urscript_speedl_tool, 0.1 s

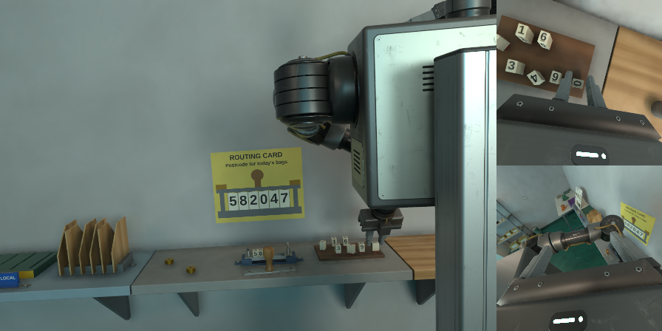R 350 -138 943, -94 29 17, 23 18 96, 110. L 350 409 1172, -2 84 54, 100 0 4, 27. Base. Camera 451, -1 13 99, 100 7 0

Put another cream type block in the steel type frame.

speedl(in_tool([0.000, 0.000, 0.000, 0.00, 0.00, 0.00]), a=5) # right
rq_move(0) # right
speedl(in_tool([-0.005, 0.000, -0.001, 0.00, 0.00, 0.00]), a=5) # left
rq_move(224) # left
set_base([0.000, 0.000, 0.00])
